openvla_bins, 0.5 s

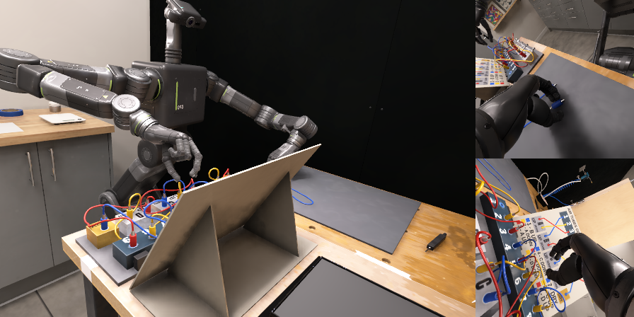R -132 38 713, 27 95 -18, 96 -29 -7, 27, tips 15 26 124, 24 68 125, 6 68 126, -10 40 66, -21 39 60. L 151 68 1142, -8 94 32, 87 -9 49, 27, tips 15 -26 125, 24 -67 126, 6 -68 125, -10 -40 67, -21 -39 60. Base. Camera 1292, 8 -95 -32

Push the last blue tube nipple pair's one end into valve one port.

128 128 128 128 128 128 72 128 128 128 128 128 128 128 128 128 128 128 128 128 128 128 128 128 128 128 128 128 0 128 120 128 128 137 128 128 136 128 128 128 128 128 128 128 128 128 128
